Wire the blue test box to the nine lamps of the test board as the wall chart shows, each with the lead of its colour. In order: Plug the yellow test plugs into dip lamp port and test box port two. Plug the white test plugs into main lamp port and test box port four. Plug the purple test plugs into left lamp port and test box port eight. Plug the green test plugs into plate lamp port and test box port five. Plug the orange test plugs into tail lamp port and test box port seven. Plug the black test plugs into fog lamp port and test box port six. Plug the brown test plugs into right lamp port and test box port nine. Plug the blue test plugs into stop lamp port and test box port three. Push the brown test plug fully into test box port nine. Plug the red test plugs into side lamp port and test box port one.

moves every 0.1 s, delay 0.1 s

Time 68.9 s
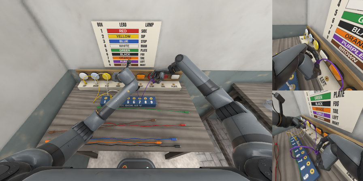C549 R528617370450572452441513580000t514536607i525558610m506545563r486543556e594585289 L476617385524573564597489477000t516465608i525442609m506455562r486456556e437610282 E500549

R491535480494508505500 L512534512507494497500t506479488i499521483e513501500
R499531482495506505500t508519489i499480486 L503530509506495497500e508502498
R500526487497503504500t507515492i499484489m500500499r500500499 L500525505504497498500
R500518493t507511495i499488492 L499518503502498499500
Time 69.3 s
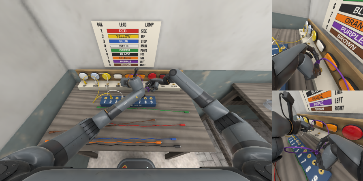C549 R521632364440565453449515585000t514536607i525558610m506545563r486543556e594594282 L484631391520566573598488485000t516465607i525442609m506455563r486457556e442609284 E500549

R500512498t506509496i499489493 L499512502t506483492i499518487
R500506500 L500506501t505487495i499514490m500500499r500499499
R500502499499500500500t505510495m500500501 Lt505491496i499511492
hold
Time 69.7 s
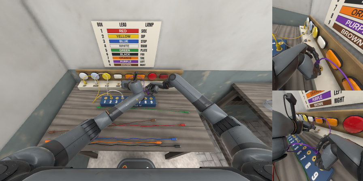C549 R521638362439563452450515585000t515535607i525558610m506545562r486543555e594596280 L484637392519564574598487486000t516465608i525442609m506455563r486457556e444609283 E500549

Lt504491496
hold
hold
hold
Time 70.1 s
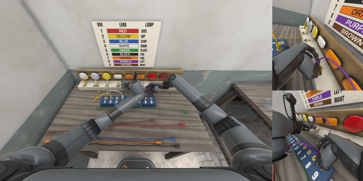C549 R521638362439563452450516585000t516535608i525558610m506545563r486543555e594596280 L484637392519564574598487486001t517466608i525442609m506455562r486456555e444609283 E500549

R496500497 L501500505501500499500
R492501493499500501500 L503501510502500499500
R490503490 L504502512503501499500
R490504490499500502500 L504504512
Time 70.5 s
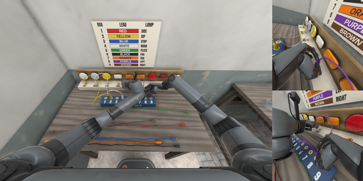C549 R519638360438562451450516585000t516535608i525558610m506545563r486543555e594597279 L485637395520562575598486485001t517466608i525442609m506455562r486456555e445608285 E500549

R492504493499500501500 L502504509501500499500
R495504496 L501505505501500499500
R498505498 L501505502
R500505499 L500504500
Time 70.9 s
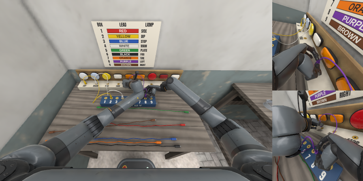C549 R516640357438561451449517585000t516535608i525558610m506545563r486543555e594599278 L486639398521561577598485485001t517466608i525442609m506455562r486456555e447607286 E500549

R500504500 L500504499
R500504500 L500504499
R500504500 L500504500
R500504500 L500504500
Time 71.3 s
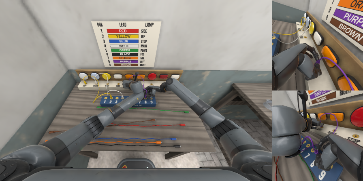C549 R516642357438561451449516585000t516535608i525558610m506545563r486543555e593599278 L486641398521561577598485484001t517466608i525442609m506455562r486456555e448607286 E500549

Rt503512494r500500501
Rt503514493i499487492 L500503500t503488495i499513491m500500501r500501501
Rt503516491i499485490 Lt504486494i499515490
Rt504518490i499483489 Lt504484492i499517488
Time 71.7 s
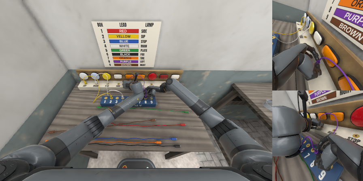C549 R516642357438561451449516585000t516535607i525558609m506545563r486543556e593599278 L486642398521560577598485484001t517466608i525442609m506455563r486457556e448607286 E500549

Rt505520489i499481487 Lt504481491i499518487
Rt505522487i498480485 Lt505479489i499520485
L500502500499500500500i499521484
L499503500497500501500
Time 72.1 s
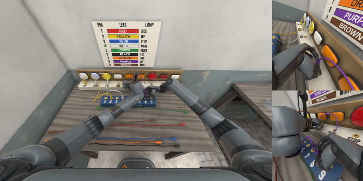C549 R516642357438561451449516585000t516535607i525558610m506545563r486543556e593599278 L486642398521560577598486484001t517465608i525442609m506455563r486457556e448607287 E500549

L499504500494499501500
L499505500493499500500
L499506500493500500500
R501503502502500496500 L500508499495500501500
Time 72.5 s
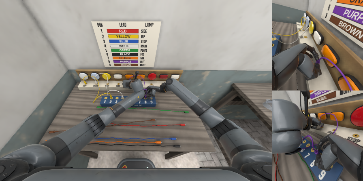C549 R516642357438561451449516585000t515535607i525558610m506545563r486543556e593599278 L486642399520566572598485486001t517466608i525442609m506455563r486457556e449606288 E500549

R502504503503501493500 L500509499
R502506503502501495500 L500511499
R502508502501500498500 L500512500
R502509503 L500513500
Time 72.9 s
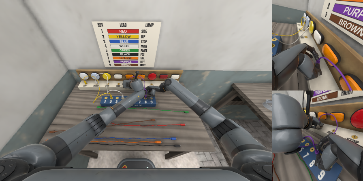C549 R517643358441566454451516586000t515535607i525558610m506545563r486543556e594599279 L486643399520567571598486486001t518466608i525442609m506455563r486457556e450605289 E500549

R502510503 L499514501
R502511502 L497512502
R502512501 L496511502
L499511501
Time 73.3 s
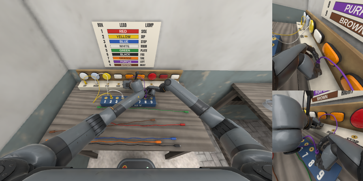C549 R517644359441567454451516586000t515535607i525558610m506545563r486543556e593599279 L485644399520567571598486486001t518466608i525442609m506455563r486457556e450605289 E500549

R501508502 L502510499
R502506502 L502508499
R502504502 L500505500t503478487i499520486
hold
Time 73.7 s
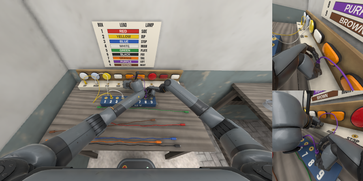C549 R517644358442567454451516585000t515535607i525558610m506545563r486543556e593599279 L486644399520568571598486486001t518466608i525442609m506455563r486457556e451605289 E500549

hold
R501502501t504517491i499484489 L499502500t502483491i499516490
R500500501500500500500t501506498i499494497 L499500500500500500500t501494497i500506497
Rt500499500i500501500 Lt500501500i500499500
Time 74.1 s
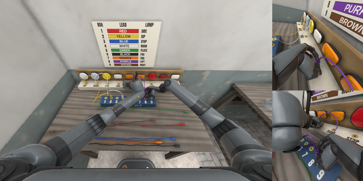C549 R517644358442567454451517585000t515535607i525558610m506545563r486543556e593599278 L486644398520568571598486486001t517466608i525442609m506455563r486457556e451605288 E500549

R500499501t500498500 L499499499t501502500
R501496501t500498500i500502500 L499493498t500503500i500498499e493499500
R502492502t500497500i500503500 L498486495t500503500i500498499
R504486504t501494500i501507500m500500502r500499502 L494478487500502502500t500505500i500495500m500500502r500501502
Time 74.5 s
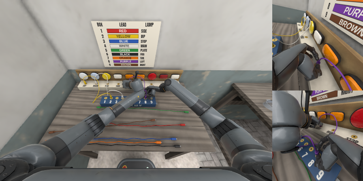C549 R517643358442567454451516585003t515533607i525560610m506545563r486543556e593599278 L485642397520568571598486486004t518468608i525440609m506455563r486457556e449606287 E500549

R508481506i501506499m500499505r500499505 L490474480500505505500t500504500m500501506r500501505
R514477506501501498500t502497500m500500506r500499505 L488475481501509510500m500500506r500502506
R518474504502502495500i500500499m500500506r500499505 L488480484502514516500m500500506r500502506
R519474498503503491500m500500506r500499505 L489485487502517519500i500499500m500500505r500501505
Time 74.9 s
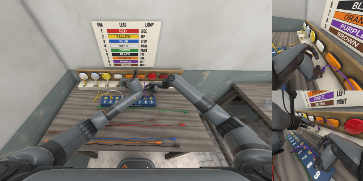C549 R522634361443568455452517586011t516528607i526566609m506545568r487542561e596596279 L481631390519569569597497476010t517472607i526436609m506455569r487459562e440609283 E500549

R518476492503504488500m500499505r500499504 L490488490501517519500m500501505r500500504
R516478487503505488500r500499503 L491488491501517519500e467494497
R514478486503505488500m500500502 L491488491501517519500
R514479486503505487500m500500501 L491489492501517519500m500500501
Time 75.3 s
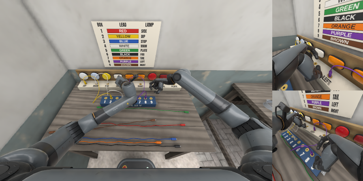C549 R530624357452580462461520590010t517528607i526565609m506544574r487541566e605589275 L476626385516573566584525452010t517472607i526435609m506456574r487460566e426609280 E500549

R513481486503504487500 L492491493502516518500
R513484486504504488500 L493491494502516518500
R513487487504505488500 L493492494501517519500e469483497
R512490488503505487500 L493492493501517519500e469481498
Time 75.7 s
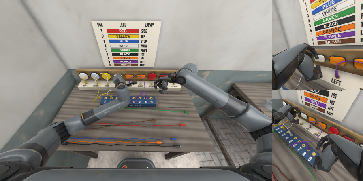C549 R536617351466589471473520594010t517528607i526565609m506544575r487540566e613581270 L473622382511576565559547435011t517472607i526435609m506456575r487460566e413605278 E500549

R511493489503504487500 L493492494501517519500e471480497
R511495490503504487500 L493492494501517518500
R511497490503504487500 L494492494501517518500
R511499491503505487500 L494492494501517519500
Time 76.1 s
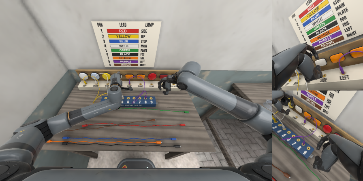C549 R542614347483596477484520597010t517528607i526565609m506544575r487540566e616576267 L469619379505577564525561425011t517472607i526435609m506456575r487460566e400596277 E500549

R511500492503505487500 L493492494501517519500
R510502492504504488500 L493493493501517518500e477472495
R509504492504504488500 L493493493502517518500e479471495
R509505492503505487500 L492493492502517518500
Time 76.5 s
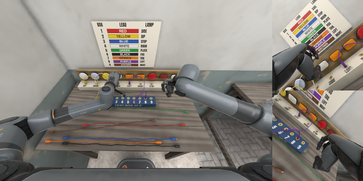C549 R547614343500599484494516599010t517528607i526565609m506544575r487540566e617574266 L466616376499576565486564425011t517472607i526435609m506456575r487460566e390585275 E500549

R509506493503505487500 L492493492501517518500
R509507494503504487500 L491494491501517519500
R509508494503505487500 L490494490501517519500
R508509494504505487500 L489495488501517518500
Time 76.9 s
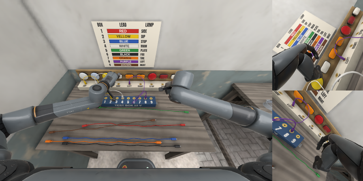C549 R552617340518598488505511599010t517528607i526565609m506544575r487540566e617574268 L462613372494573568450557435011t517472607i526435609m506456575r487460566e382573272 E500549

R508510495504504487500 L488495487501517518500
R508510495504504487500 L486496485501518518500
R509511495503505487500 L483498482501518517500
R509512495503505487500 L479501477502518517500
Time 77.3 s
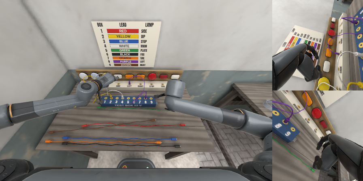C549 R556621338536593492513503599010t517528607i526565609m506544575r487540566e615577270 L456611366493570571421539453011t517472607i526435609m506456575r487460566e376561266 E500549

R508513495504504487500 L476504473502518516500
R506511495503503490500 L478508475500513511500
R505508497502503493500 L481511479499508506500
R504507498501502495500e497501504 L483511481500506503500
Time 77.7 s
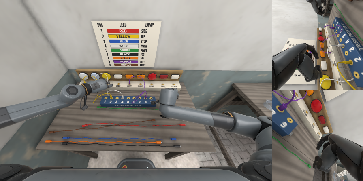C549 R560626336550586494519496598010t517528607i526565609m506544575r487540566e612580272 L446613355495567574406523474011t517473607i526435609m506456575r487460566e372555253 E500549

R504507498501502495500 L483511482500505503500
R505508498502503493500 L480514479500505503500
R506513496503503491500 L475521472500506501500
R507518496503504490500 L470528467500506500500
